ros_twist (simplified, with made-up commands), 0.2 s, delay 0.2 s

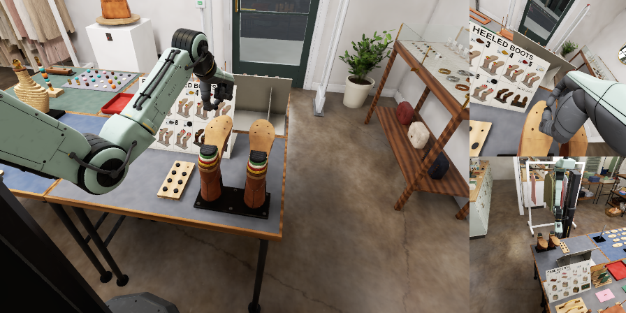R 172 633 288, 0 -1 -100, 16 99 -1, 4, tips 22 38 129, 24 69 131, 8 54 76, -13 51 67. Base. Camera 500 -42 714, -27 71 -65, 93 36 1

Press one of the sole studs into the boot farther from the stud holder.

twist: {linear: {x: 0.143, y: 0.036, z: -0.011}, angular: {x: 0.02, y: -0.01, z: 0.00}}
gripper: {position: 0.000}
thumb: {thumb_x: 0.000, thumb_y: 0.000, thumb_z: 0.000}
index: {index_x: 0.000, index_y: 0.000, index_z: 0.000}
middle: {middle_x: 0.000, middle_y: 0.000, middle_z: 0.000}
ring: {ring_x: 0.000, ring_y: 0.000, ring_z: 0.000}
cmd_vel: {linear: {x: 0.000, y: 0.000}, angular: {z: 0.00}}
